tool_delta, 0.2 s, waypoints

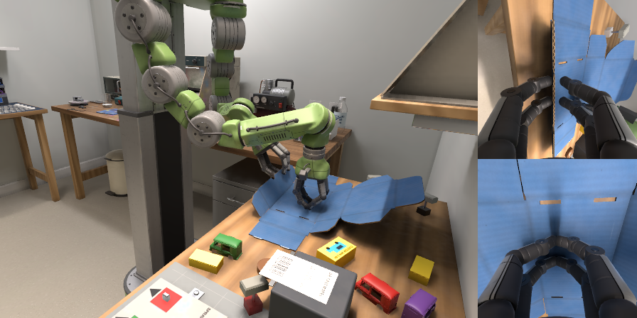R 224 404 738, 5 100 2, -86 3 51, 0, tips 19 -6 144, 18 3 144, -18 2 144, -18 -7 144. L 163 365 890, 59 74 -34, 64 -68 -37, 10, tips 18 11 146, 18 -15 146, -18 -14 147, -18 11 146. Base. Camera 1199, 1 34 94, 100 -3 0

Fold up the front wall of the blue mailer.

R501501513498498500501t500522487i500466477m500469478r500532479 L500517501523500500525t500511501i500486500m500488499r500512501 B500500500
